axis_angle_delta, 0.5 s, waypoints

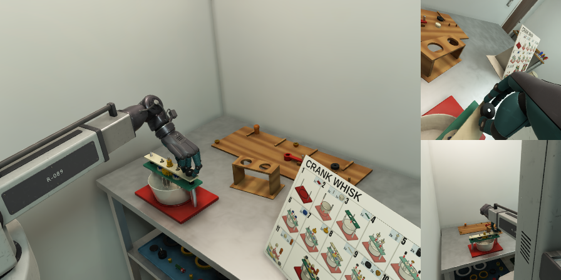R 642 106 1012, -1 0 -100, 42 -91 0, 27, tips 15 25 122, 25 65 123, 6 68 123, -8 28 67, -17 31 58. Base. Camera 176 -913 1701, 42 78 -47, 84 -52 -11

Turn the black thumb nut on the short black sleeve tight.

position: -0.1 0.1 0.0; rotation: 0.01 -0.01 1.00 61.8; gripper: 2.9; thumb: -0.1 -0.1 0.0; index: -0.1 0.4 0.0; middle: 0.1 0.1 0.0; ring: -0.1 0.2 0.9; little: -0.1 0.1 0.9
base: 0.0 0.0 0.0
